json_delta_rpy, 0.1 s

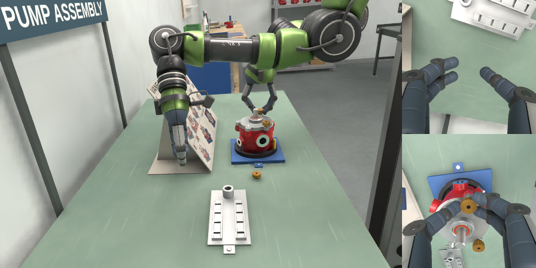R 346 37 977, -1 0 -100, -99 -15 1, 14, tips 0 -19 144, 12 12 145, -12 13 146. L 496 398 1003, 0 0 -100, -36 93 0, 30, tips 0 24 145, 12 -23 147, -12 -23 146. Base. Camera 280 959 1319, 26 -87 -41, -97 -24 -9

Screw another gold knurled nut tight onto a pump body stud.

{"right": {"position": {"x": 0.0, "y": 0.1, "z": -1.0}, "rotation": {"roll": 0.0, "pitch": -0.2, "yaw": -11.7}, "grip": 0.00}}
